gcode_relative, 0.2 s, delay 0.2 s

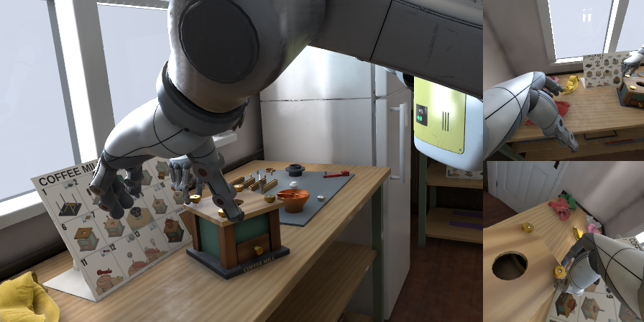R 644 -176 160, 1 0 -100, 50 87 0, 19, tips 15 26 134, 16 75 136, 7 47 80, -11 43 71. L 582 420 342, -9 -50 -86, -94 33 -10, 104, tips 9 10 133, 25 -112 135, 6 -113 135, -11 -113 131. Base. Camera 514 845 473, 0 -97 -23, -100 2 -8

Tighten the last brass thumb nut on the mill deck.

T1 G91 G1 X-0.3 Y-0.8 Z-0.3 A0.0 B0.2 C10.2 S18.1
T2 G91 G1 X0.1 Y-0.9 Z0.2
